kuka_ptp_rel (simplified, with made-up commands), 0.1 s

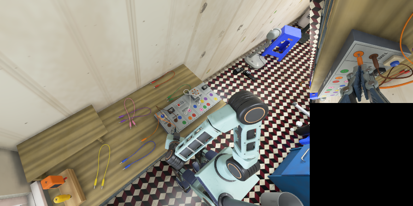R joints 8 31 67 135 109 -81 -25, 370 110 93, 47 -53 -71, 75 66 0, 2. Torso joints 308. Base. Camera 248 396 952, 36 -30 -88, -58 -81 4

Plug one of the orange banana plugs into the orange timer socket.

PTP_REL {A1 -0.36, A2 0.28, A3 -0.31, A4 -0.02, A5 -0.22, A6 -0.10, A7 0.31}
GRIP(15.9)
